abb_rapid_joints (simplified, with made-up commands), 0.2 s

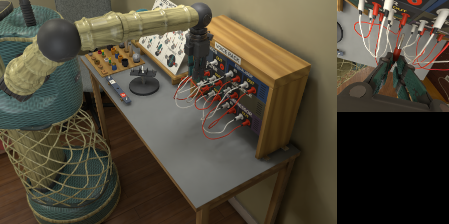R joints 136 29 52 92 -50 -81 6, 759 -128 1111, -2 0 -100, 64 -77 -1, 13. Torso joints 529. Camera 834 -1209 1827, -13 75 -65, 99 15 -3
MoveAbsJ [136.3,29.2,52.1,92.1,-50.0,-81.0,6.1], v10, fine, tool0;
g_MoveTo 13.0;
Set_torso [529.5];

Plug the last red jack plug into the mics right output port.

MoveAbsJ [135.0,27.2,52.7,89.3,-50.1,-80.9,5.7], v150, fine, tool0;
g_MoveTo 0.4;
